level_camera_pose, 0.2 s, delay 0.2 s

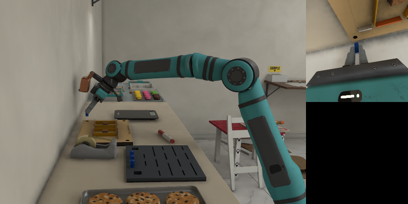R -287 337 1385, -59 81 -6, 11 0 -99, 12. Base. Camera 404, 1 20 98, 100 -3 0
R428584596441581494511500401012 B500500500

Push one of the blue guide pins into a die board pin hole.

R428587596442581494511500401000
